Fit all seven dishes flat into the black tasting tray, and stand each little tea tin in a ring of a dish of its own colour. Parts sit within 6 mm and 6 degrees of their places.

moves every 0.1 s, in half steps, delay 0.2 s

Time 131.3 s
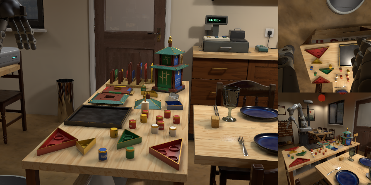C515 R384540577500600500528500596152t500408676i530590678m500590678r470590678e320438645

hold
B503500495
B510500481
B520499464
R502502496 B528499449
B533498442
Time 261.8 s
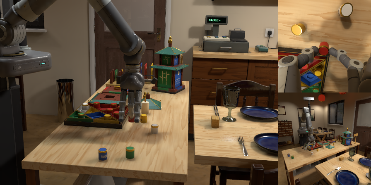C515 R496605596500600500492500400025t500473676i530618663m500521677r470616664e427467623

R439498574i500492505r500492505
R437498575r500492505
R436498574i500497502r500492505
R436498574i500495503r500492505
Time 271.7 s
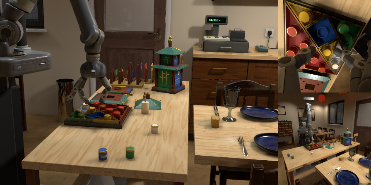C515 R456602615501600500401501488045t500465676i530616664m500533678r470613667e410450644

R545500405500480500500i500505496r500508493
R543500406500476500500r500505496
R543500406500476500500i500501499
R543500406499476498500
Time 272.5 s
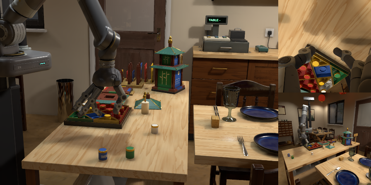C515 R475602573500600500412500453046t500464676i530620661m500533678r470625657e424464620

R543498406500476500500
R543500406499478498500
R543500406499480498500
R543500406499480498500
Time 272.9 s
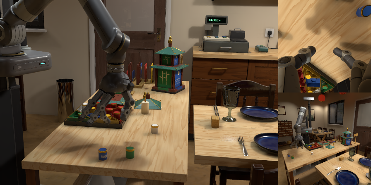C515 R485602552499600501422500438046t500464676i530625657m500533678r470625657e428474607

R544502408499480498500
R542508413499482498500
R536514422499486498500
R523528448499492498500
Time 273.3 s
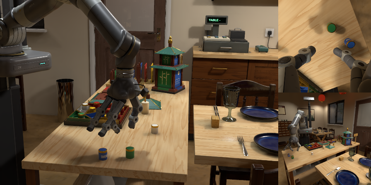C515 R494603531499600501432500427046t500464676i530625657m500533678r470625657e432491594

R513536474499496498500
R505524493
hold
hold
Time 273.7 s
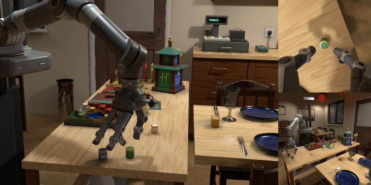C515 R497609523499600501436500424046t500464676i530625657m500533678r470625657e433502588

hold
hold
R503500501
hold
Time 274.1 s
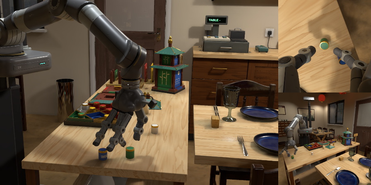C515 R497609523500600500435500424046t500464676i530625657m500533678r470625657e433501588

hold
hold
R500514500t500505500m500495500
R500528500
R500532500m500495500
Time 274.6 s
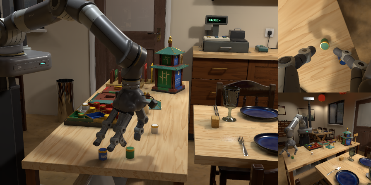C515 R497609523500600500435500424046t500464676i530625657m500533678r470625657e433502588

R500526500t500505500m500495500
R498518501t500505500m500495500
R500510500m500495500
Rt500505500m500495500
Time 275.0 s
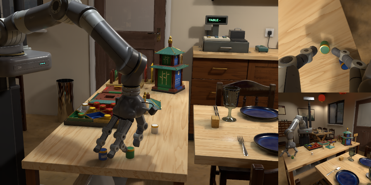C515 R497615523500600500435500424034t500470676i530625657m500527678r470625657e434506587

Rt500505500m500495500
Rt500501500m500497499
R497496499t500505498i500497502m500491496r500496504
R499474498t500509497i500493506m500484494r500493506
